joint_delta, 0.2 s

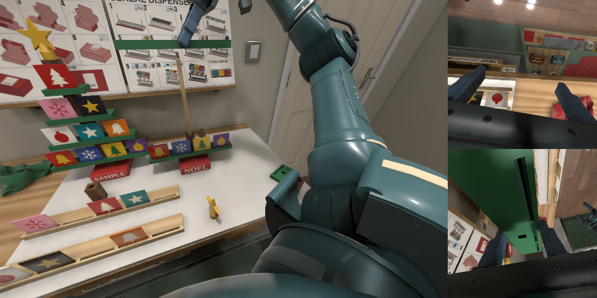R joints 131 52 -87 69 127 -104 -30, 463 -288 442, 23 52 -82, -90 43 1, 50. L joints 72 84 -54 136 91 -95 21, 342 314 145, 25 -1 -97, 49 86 12, 110. Torso joints 297. Base. Head -44 36. Camera 93 -61 441, 58 -56 -59, -69 -72 0

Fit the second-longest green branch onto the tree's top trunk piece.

R487476500440484491460490 L500500500499500500500500
